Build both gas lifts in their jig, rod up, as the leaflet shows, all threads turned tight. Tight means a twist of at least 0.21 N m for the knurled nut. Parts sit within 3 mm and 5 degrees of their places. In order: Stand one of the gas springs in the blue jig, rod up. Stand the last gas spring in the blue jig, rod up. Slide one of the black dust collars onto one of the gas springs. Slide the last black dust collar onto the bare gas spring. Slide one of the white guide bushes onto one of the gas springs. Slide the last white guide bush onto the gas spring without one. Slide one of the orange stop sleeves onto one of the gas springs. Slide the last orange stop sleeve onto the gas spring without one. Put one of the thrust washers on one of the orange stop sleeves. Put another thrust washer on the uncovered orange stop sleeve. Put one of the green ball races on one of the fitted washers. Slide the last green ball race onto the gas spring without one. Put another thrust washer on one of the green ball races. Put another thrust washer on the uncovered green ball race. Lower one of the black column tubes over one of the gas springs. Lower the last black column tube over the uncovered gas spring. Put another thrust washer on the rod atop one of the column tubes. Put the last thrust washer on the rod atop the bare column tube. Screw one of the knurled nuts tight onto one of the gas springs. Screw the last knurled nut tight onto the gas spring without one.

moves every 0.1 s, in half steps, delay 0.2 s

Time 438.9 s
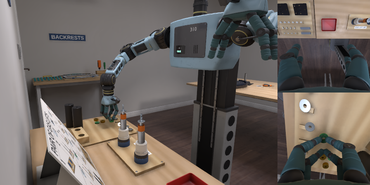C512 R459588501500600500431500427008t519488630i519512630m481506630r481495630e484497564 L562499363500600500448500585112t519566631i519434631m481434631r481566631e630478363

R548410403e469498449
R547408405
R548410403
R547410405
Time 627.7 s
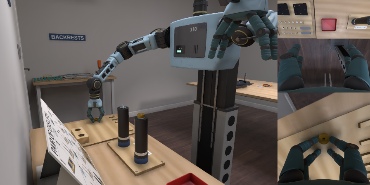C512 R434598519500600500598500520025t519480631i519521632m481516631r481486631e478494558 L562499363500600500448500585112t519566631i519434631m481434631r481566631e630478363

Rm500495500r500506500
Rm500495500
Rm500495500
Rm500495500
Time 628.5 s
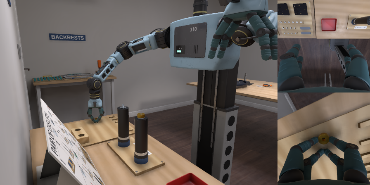C512 R434598519500600500598500520022t518481631i519519631m481507631r481495631e479494558 L562499363500600500448500585112t519566631i519434631m481434631r481566631e630478363

Ri500469484
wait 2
R500492500
R500486500
R502478501
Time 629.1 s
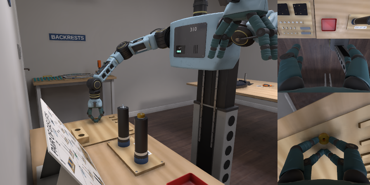C512 R434598519500600500598500520020t518483630i519518631m481506630r481496631e478494558 L562499363500600500448500585112t519566631i519434631m481434631r481566631e630478363

R502476501
R502480501
hold
hold
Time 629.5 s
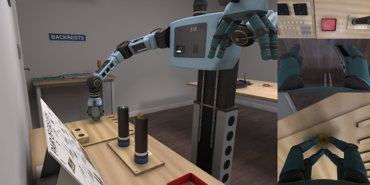C512 R434596519500600500598500520020t518483630i519518631m481506630r481496631e479493559 L562499363500600500448500585112t519566631i519434631m481434631r481566631e630478363

hold
hold
R516486484500490500500
R532470465500480500500e498482503
R552452440500468500500
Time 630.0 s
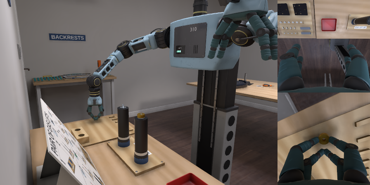C512 R434594518500600500598500520020t518483630i519518631m481506630r481496631e479493559 L562499363500600500448500585112t519566631i519434631m481434631r481566631e630478363

R565438422500460500500
R573430411500454500500
R577426409500450500500
R577426409500448500500
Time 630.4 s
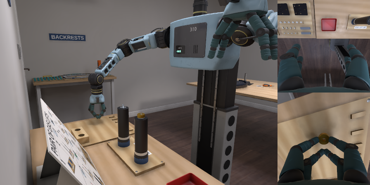C512 R440589511500600500594500534020t518483630i519518631m481506630r481496631e479490560 L562499363500600500448500585112t519566631i519434631m481434631r481566631e630478363

R579426410501448498500
R577426409501450498500e480484467
R578426407499450497500e476484458
R577426409498450499500e475480453
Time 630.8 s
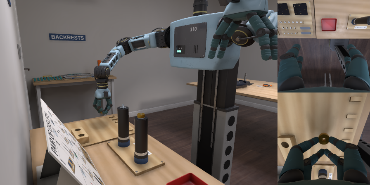C512 R452577496499600500581500558020t518483630i519518631m481506630r481496631e478487559 L562499363500600500448500585112t519566631i519434631m481434631r481566631e630478363

R578426411498448499500
R578426411500448500500i500468483
R575428412501450498500
R575430412501450498500
